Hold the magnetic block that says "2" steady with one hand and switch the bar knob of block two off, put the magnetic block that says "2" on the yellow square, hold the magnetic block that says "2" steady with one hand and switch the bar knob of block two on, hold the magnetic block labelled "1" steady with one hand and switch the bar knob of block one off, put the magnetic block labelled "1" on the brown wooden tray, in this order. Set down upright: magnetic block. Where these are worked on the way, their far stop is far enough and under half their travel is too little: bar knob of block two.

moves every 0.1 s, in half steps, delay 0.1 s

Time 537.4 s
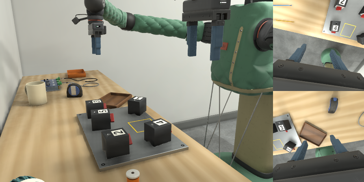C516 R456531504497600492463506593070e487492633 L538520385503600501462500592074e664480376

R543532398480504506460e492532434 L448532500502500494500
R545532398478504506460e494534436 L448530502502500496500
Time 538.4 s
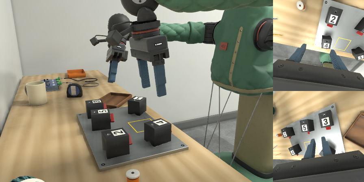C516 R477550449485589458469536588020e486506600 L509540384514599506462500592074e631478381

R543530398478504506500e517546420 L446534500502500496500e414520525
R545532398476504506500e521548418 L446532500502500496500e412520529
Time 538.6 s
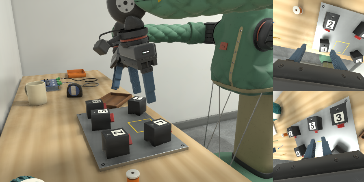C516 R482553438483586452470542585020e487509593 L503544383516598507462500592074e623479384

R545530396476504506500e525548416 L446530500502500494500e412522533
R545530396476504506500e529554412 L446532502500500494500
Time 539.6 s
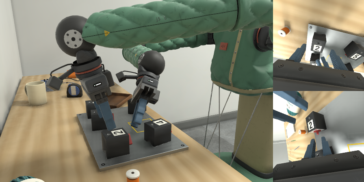C516 R499567396475567430471564571020e499526561 L481558382524597510462500592074e594487396

R502496502
hold
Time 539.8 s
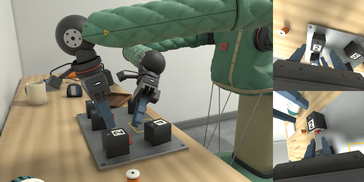C516 R499566396475566430470564571020e499526561 L481558383524597510462500592074e593487396

hold
hold
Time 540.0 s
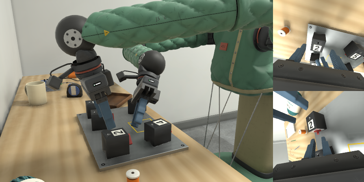C516 R499567396475567430470564571020e499526561 L481558382524597510462500592074e593487396

hold
R502492504 L504492504
R502492506
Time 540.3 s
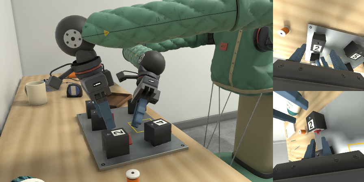C516 R499567396475567430470564571020e499526561 L481558382524597510462500592074e593487396

hold
L502496504
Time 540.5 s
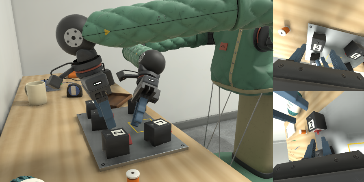C516 R499566396475567430470564571020e499526561 L481558383524597510462500592074e594487396

hold
hold
R502498500 L504504504
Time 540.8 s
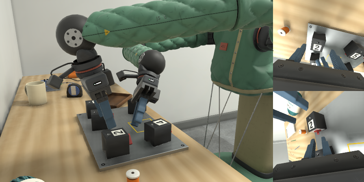C516 R499566396475567430470564571020e499526561 L481558383524597510462500592074e594487396

R502500498 L508516504
R500502496 L512536504
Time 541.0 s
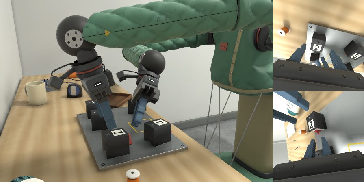C516 R499566396475567430471564571020e499526561 L481559383524597510462500592074e594487396

R498506492498500500500 L516554506
R498510490 L516558508e490540500
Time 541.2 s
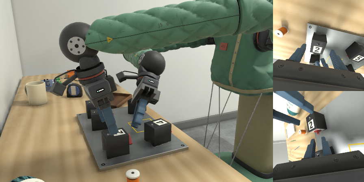C516 R499567395475566430470564571020e499526560 L483563383524597510462500592074e595489395

R498510490 L514546506500498500460e486528504
R496508490 L510528506500498500460e486526506
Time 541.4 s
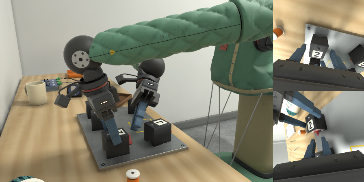C516 R498569393475566429471564571020e500527559 L484570384524597510462500592074e596492394

R496510488 L506512506500500500460e482526508
R496512484 L502500504500500500460e480522510
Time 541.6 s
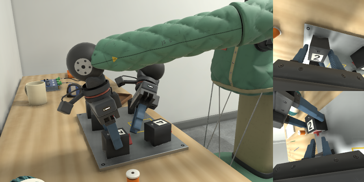C516 R498570392475566429470565570020e501528558 L485573384524597510461500592052e596493393

R496516482 L502498504500500500490e478514512
R494518482 L502498504500500500490e478514512
